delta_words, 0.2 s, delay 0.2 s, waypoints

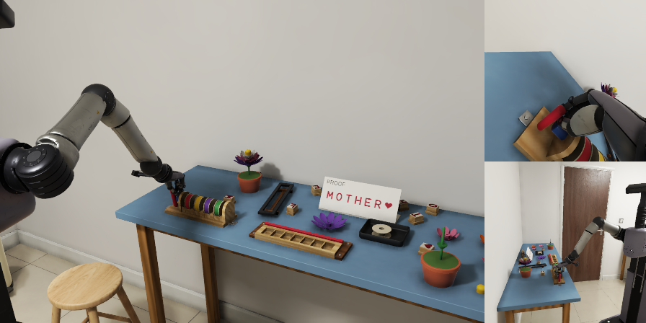R -267 677 1507, 6 98 17, 52 -18 84, 0, tips 13 39 102, 20 47 104, 4 44 102, -8 37 47. Base. Camera 740, -2 35 94, 100 5 0

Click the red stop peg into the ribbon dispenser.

R left 2 up 2 tipaway 0t501504499i500497499m500498500r500500500 B500500500
